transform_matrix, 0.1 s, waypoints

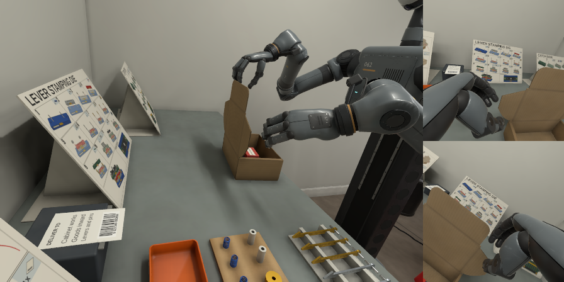R 628 -78 276, 28 9 -96, 96 4 28, 32, tips 17 23 123, 26 71 125, 6 73 125, -15 72 121. L 642 244 199, 13 -75 -65, -99 -12 -7, 30, tips 17 -25 123, 26 -71 124, 6 -72 124, -15 -72 121. Base. Camera 921 711 369, -22 -90 -38, -98 19 11
right matrix: -0.067 0.958 0.280 0.628 0.995 0.044 0.088 -0.078 0.072 0.285 -0.956 0.276; gripper: 0.032; thumb: 0.017 0.023 0.123; index: 0.026 0.071 0.125; middle: 0.006 0.073 0.125; ring: -0.015 0.072 0.121
left matrix: 0.026 -0.991 0.133 0.642 -0.652 -0.118 -0.749 0.244 0.758 -0.067 -0.649 0.199; gripper: 0.030; thumb: 0.017 -0.025 0.123; index: 0.026 -0.071 0.124; middle: 0.006 -0.072 0.124; ring: -0.015 -0.072 0.121
base: 0.000 0.000 0.000

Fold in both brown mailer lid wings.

right matrix: 0.040 0.964 0.264 0.662 0.999 -0.041 -0.005 -0.013 0.006 0.264 -0.964 0.302; gripper: 0.033; thumb: 0.017 0.021 0.123; middle: 0.006 0.072 0.124
left matrix: 0.106 -0.969 0.222 0.671 -0.467 -0.245 -0.849 0.230 0.878 -0.014 -0.479 0.202; gripper: 0.034; thumb: 0.017 -0.022 0.124; index: 0.026 -0.072 0.125; middle: 0.006 -0.072 0.125
base: 0.000 0.000 0.001
